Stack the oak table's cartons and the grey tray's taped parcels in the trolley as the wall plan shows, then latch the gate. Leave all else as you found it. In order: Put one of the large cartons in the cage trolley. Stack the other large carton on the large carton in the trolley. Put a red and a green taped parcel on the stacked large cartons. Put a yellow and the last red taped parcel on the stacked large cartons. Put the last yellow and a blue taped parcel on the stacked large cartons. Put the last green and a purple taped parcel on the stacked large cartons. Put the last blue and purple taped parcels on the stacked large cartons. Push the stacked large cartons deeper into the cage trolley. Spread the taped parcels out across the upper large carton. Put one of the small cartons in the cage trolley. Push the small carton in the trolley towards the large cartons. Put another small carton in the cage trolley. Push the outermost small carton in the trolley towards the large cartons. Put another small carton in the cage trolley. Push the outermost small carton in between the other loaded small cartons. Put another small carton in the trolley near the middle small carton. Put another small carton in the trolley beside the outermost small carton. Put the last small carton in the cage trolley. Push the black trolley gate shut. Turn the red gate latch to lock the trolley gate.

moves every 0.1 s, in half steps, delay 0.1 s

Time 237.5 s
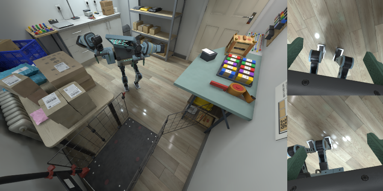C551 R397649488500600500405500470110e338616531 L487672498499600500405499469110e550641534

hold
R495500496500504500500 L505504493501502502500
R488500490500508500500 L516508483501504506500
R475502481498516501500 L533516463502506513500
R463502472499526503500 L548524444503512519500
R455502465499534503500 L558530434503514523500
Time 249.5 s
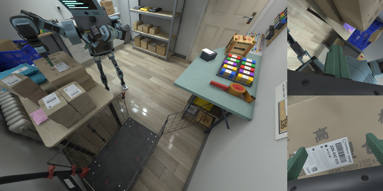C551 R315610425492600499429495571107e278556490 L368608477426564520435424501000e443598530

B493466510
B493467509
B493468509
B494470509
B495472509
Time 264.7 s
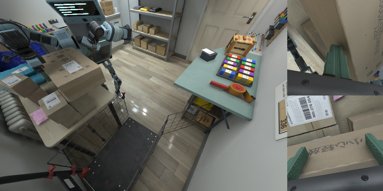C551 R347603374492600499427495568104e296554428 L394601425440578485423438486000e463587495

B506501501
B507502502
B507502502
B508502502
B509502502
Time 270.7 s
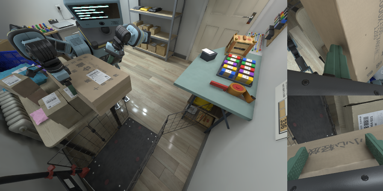C551 R397603345492600498422495563104e342554396 L440601400441578481424438480000e504587475

B504501501
L479484490490498507500 B503501501
hold
hold
B501500500
B503501501
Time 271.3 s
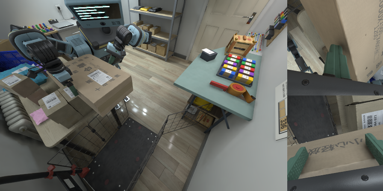C551 R399603344492600498422495563104e344554394 L442601399441578480424438480000e506586474

L481486489 B504501501
B505501501
B506501501
B507502502
B508502502
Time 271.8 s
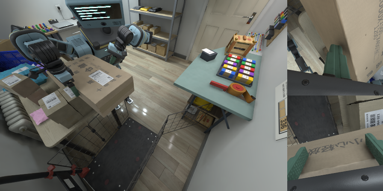C551 R401603343492600498422495562104e346554393 L444601397441578480424438480000e508586473

B509502502
B509502502
B510502502
B510503502
B510503503
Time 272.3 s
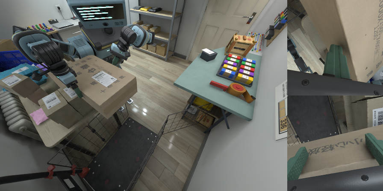C551 R406603340492600498421495562104e351554389 L449601395441578479424438479000e512586471

B510502503
B509502502
B509502502
B508502502
B507502502
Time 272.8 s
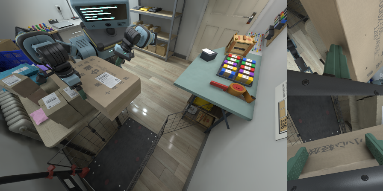C551 R413603337492600498421495561104e357554386 L455601392442578479424438479000e517587469

B506501501
B505501501
B504501501
B503501501
hold
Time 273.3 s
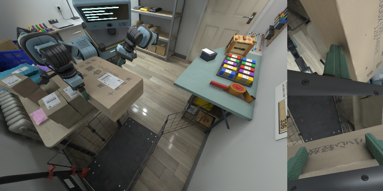C551 R416603335492600498421495561104e361554384 L458601391442578479425438478000e520586467

B501500500
B502500500
B504501501
B505501501
B507502502
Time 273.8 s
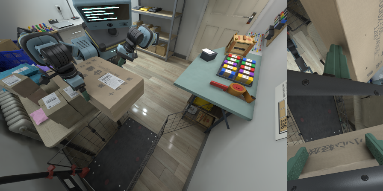C551 R417603335492600498420495560104e362554383 L459601390442578479425438478000e521586467

B509502502
R516488519 B510502502
B511502502
B512503503
B513504503
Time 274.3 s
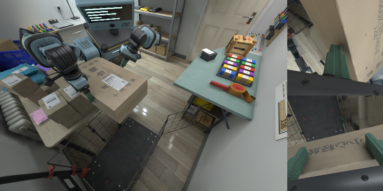C551 R423603332492600498420495560104e367554380 L464601388442578478425438477000e526586465

B515504504
B516503504
B516503504
B516504503
B516504503
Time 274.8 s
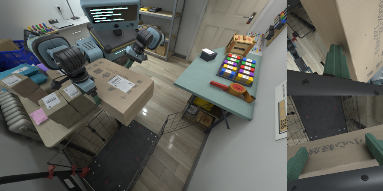C551 R433603327492600498419495559104e375554375 L473601384442578477425438476000e533586462

B516504504
B516504504
B516504504
B515503503
B514503503
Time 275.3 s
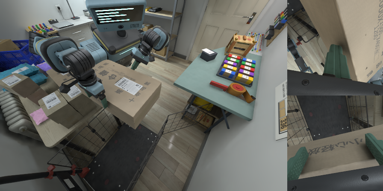C551 R443603323492600498418495558104e385554369 L483601380443578476425438475000e542586459

B513503503
B513503503
B512503503
B510502503
B508502502
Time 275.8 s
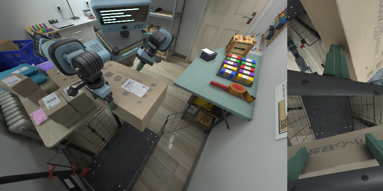C551 R451603319492600498418495557104e393554365 L490601377443578476426438475000e548586456

B507502501
B505501501
B503501501
B502500501
hold
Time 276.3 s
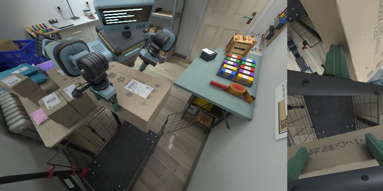C551 R455603318492600498417495556104e397554363 L494601375443578475426438474000e552586455

hold
hold
hold
R514500520 L482498487
R514516520 L484514486
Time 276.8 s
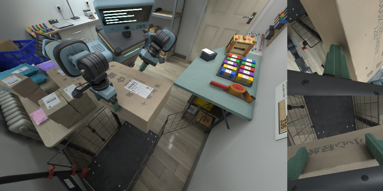C551 R455603317492600497417495556104e397554363 L494601375443578475426438474000e552586455

R514540518 L483538484
R514558518 L481552485
R512572519 L481564485491500509500
R512576519500502500500 L481570485
R514576518 L480568483
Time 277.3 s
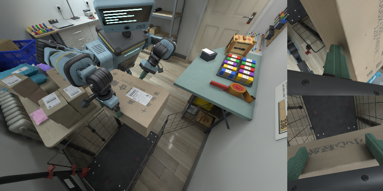C551 R455620317492600497418495557104e395558360 L494618375443578476426438474000e555595456

R514566518 L480560483490500507500
R514546520 L480538483
R514526520 L479518486
R514508520 L479498486
hold
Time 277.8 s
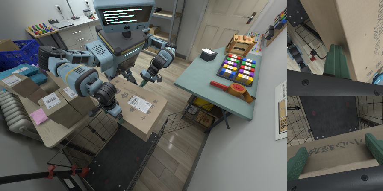C551 R455636317492600497418495557104e395564356 L494634374443579476426438475000e556606456

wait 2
R516488519
Re505496504 Le495500496
R514488520e503502505 L481480485e496504493
R514488520e502504508 Le496510493
R514486520e502506508 Le496512493
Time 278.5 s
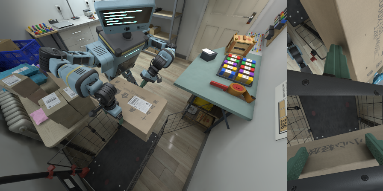C551 R455636317492600498418494557104e395565356 L494634374443578477426438475000e556606456

Re502510508 Le495514491
Re502512508 Le495516491
Re502514508 Le495518491
Re503514510 Le495516489
Re503516510 Le495518489
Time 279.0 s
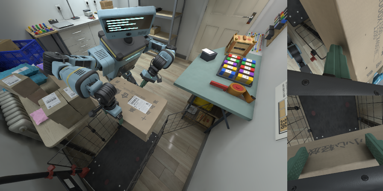C551 R455636317492600498418494557104e394571357 L494634374442578476426438475000e557610455

Re503518510 Le495518489
R516484519e505518509 Le495518489
Re505518509 Le495518489
Re505516509 Le494518488
Re505516511 L479482486e494518488
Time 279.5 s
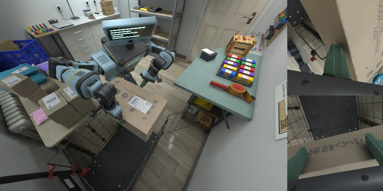C551 R455636317492600498418494557104e394578358 L494634374442578476426438475000e557614453

Re507518510 Le494518488
R514488520e507520510 Le494520488
Re507520510 L481482485e494520488
Re507520510 Le494520488
Re508516507 Le494516488
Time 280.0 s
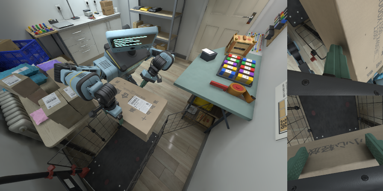C551 R455636317492600498418494557104e395586359 L495634374442578476426438475000e557619451

R514486520e508508507 Le493512490
Re506502508 L479484486
R515490521
hold
hold
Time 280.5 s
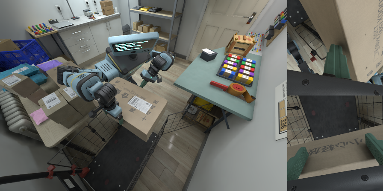C551 R455636317492600498418494557104e396591359 L494633374443578476426438475000e557622450

R514488520 L481488485490498507500
L481488485
hold
hold
R517498520 L483498489489498505500
R518512522 L486514489489496505500
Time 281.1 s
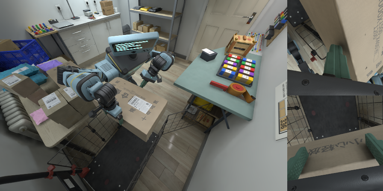C551 R455636317492600498418494557104e396591359 L494634374443578476426438475000e557622450

R521538523 L491538491488494504500
R524562526 L494560492487492500500
R525580527 L495574494484490499500
R528588528 L495578496483490497500
R529590530 L495580496483490497500
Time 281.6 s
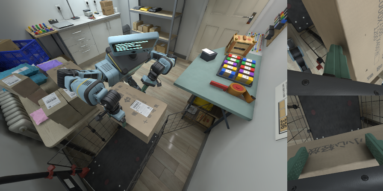C551 R458651318492600497418495557104e394595357 L497649375448580471424441473000e563630454

R529590530 L495580496483492497500
R529590530 L495580494483492497500
R529590530 L495580494483492497500e514536513
R528592533 L495582494483492497500
R527590531 L494578492483492497500
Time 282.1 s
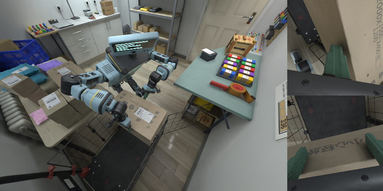C551 R462678320492600497418496557104e398602351 L501676378458583463421447469000e569641459

R525590527 L487578488484492499500
R522590525 L483576484483492502500
R514590522 L474576480483494502500
R506590517 L465576475484496504500
R503590514 L460574471483496506500
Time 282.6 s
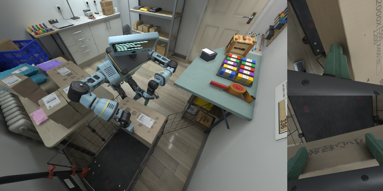C551 R464706322492600496418496557104e407610345 L503704379468584456421451464000e570653462

R502590513 L458574470483496506500
R502592513 L455574469483496506500
R503592514 L454574467484496508500e461562486
R505592513 L452574468484496508500
R507590514 L451572466483498506500
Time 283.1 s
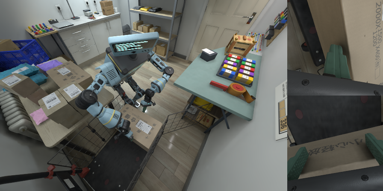C551 R460733319492600497418495557104e414623340 L498731377472583452423450460000e563670460

R507590514 L450572467483498506500
R507590514 L449570466484498508500
R511584517 L451562466484500508500
R516576519 L454554467484502508500
R522566520 L458542470484502508500
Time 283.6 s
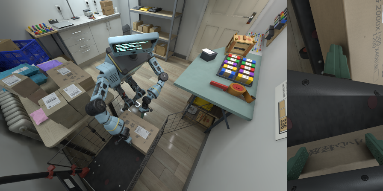C551 R455760316492600497418495557104e423641338 L494758375476582448426450456000e551686460

R523554524 L459530472
R528538524 L461512473
R528524524 L463498472
R530510523 L463486472
hold
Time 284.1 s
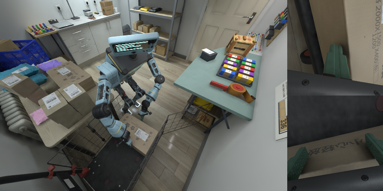C551 R455774316491600497418495556104e427653339 L493772375477582447426450455000e544694461

hold
hold
R528496524 L464472469
R530500523 L466474468
R530502523 L468476469
R532504522 L468478469
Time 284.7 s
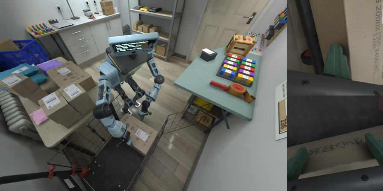C551 R455775316491600497418495557104e428654339 L493774375477582447426450455000e543694461

R530504523501502497500 L467482470486508507500
R530506523 L465482471
R528506524 L465480471
R530506523 L463482472
R528506524 L463484472
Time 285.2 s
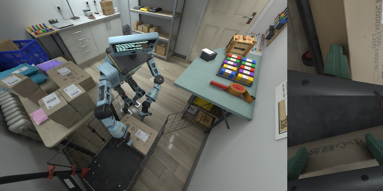C551 R455778316492600497418495557104e428657340 L494776374476582447425450456000e542694461

R501498502500500500500 L501500502500500500500
R501496502 L501500502
hold
hold
hold
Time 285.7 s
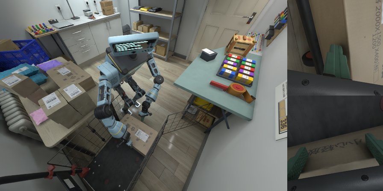C551 R455778316492600497418495557104e428657340 L494776374477582447425450456000e542694460

hold
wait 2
R502500499 L501500502
R500500496 L504502507
R495500491 L507502510
R489500488 L508500512
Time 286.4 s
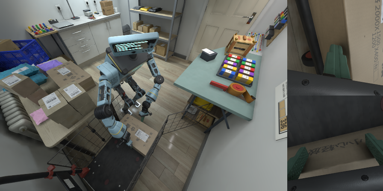C551 R455778315492600497418495557104e428657340 L494776375476581447425450456000e542695461

L506498508
R498500496
hold
hold
R500488500 L500490500
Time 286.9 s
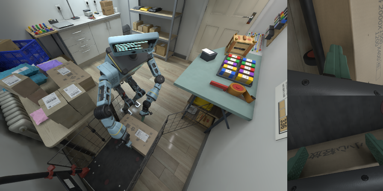C551 R454778314492600497418495557104e427658340 L495776376476581447426450456000e544695463

R500474500 L501474502
R499454498 L503454501
R501438497 L504438503
R507424496500498500500 L502422504501498502500
R516418496499496498500 L503412505503498505500
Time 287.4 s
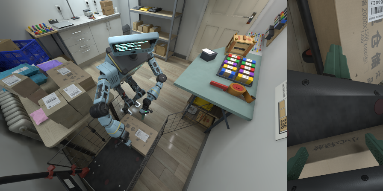C551 R454767313492600496418495557104e424650338 L495765377476581447426450456000e549691463

R526414498499494498500 L503406505502498508500
R534414496499494498500 L505402504503496510500
R538412496500494496500 L503398505503496510500
R538412496500492496500 L503400505503496510500
R538412496499492498500 L503400505503496510500e532446497
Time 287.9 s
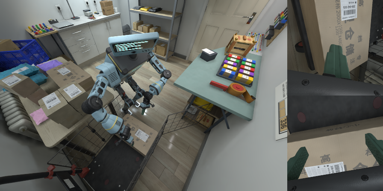C551 R462743312495600495415499552104e418633338 L496738378472580448431445452000e560680464

R540412495499492498500 L503398505504498512500e529444496
R540410495500492496500 L505398504504496512500
R538412496500492496500 L503400505503496510500
R539410493498494496500 L503396505503496510500
R538412496498494496500 L503398505503496510500
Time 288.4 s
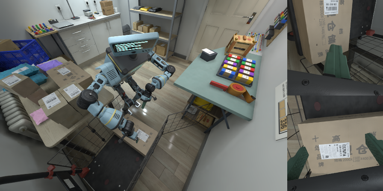C551 R473718311499600494411502545104e415622340 L497709380466578448439440449000e568667464

R538414496498492496500 L505400504503496510500
R538414496499492498500 L503400505505496511500
R538416494499492498500 L503404505505498509500
R534424496500494496500 L502414504502498508500
R525444496500496496500 L503436501501498506500e508466503
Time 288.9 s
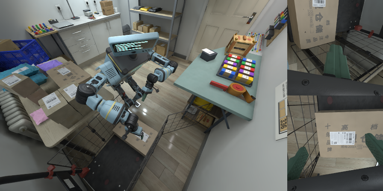C551 R483694310503600492408505539104e416612343 L498682381460577450447436445000e572654464

R517464498 L503458501501498506500
R508484498 L500480500
hold
hold
L500500500
hold
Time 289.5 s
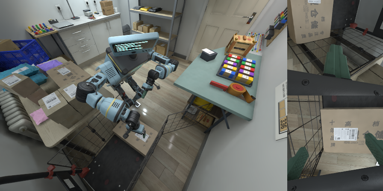C551 R486687310504600492408507538104e417609344 L498674382458576450450434444000e573649464

R500502500 L500502500
Re504492500 Le497494504
R500502500e507486501 L500502500e496488506
R501502502e509482500 Le495486507
Re509484500 Le495486507
R500502500e509482500 Le493484508
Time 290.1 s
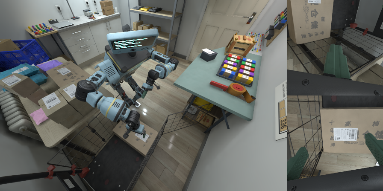C551 R486688310504600492408507538104e419606344 L498674382458576450450435444000e572646465

Re509480500 Le492484511
Re511476499 Le492478511
Re512478501 Le492478511
Re512480501 L500502500e493480508
R500500500e509480500 Le493482508
